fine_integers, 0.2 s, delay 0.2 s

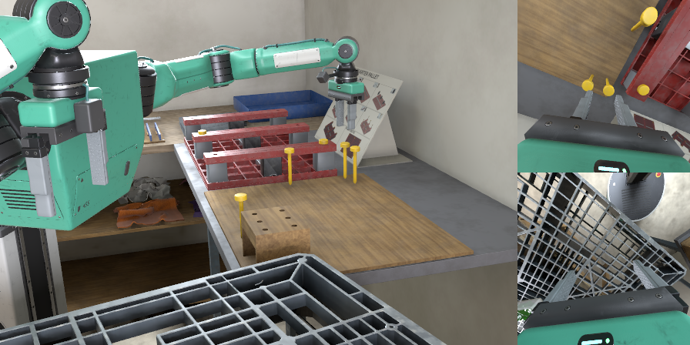R 327 -384 337, 0 0 -100, 0 100 0, 110. L 496 706 178, -1 -1 -100, -71 71 0, 43. Base. Camera 768 -1018 576, -28 91 -29, 96 29 -4
32747,-38445,33736,-8,-31389,28,11000,49590,70583,17840,11977,-28930,77,4260,0,0,0

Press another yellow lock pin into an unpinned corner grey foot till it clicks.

32725,-38447,33732,-11,-31390,27,11000,52467,67981,15801,11978,-28949,92,4260,-2,-15,-2
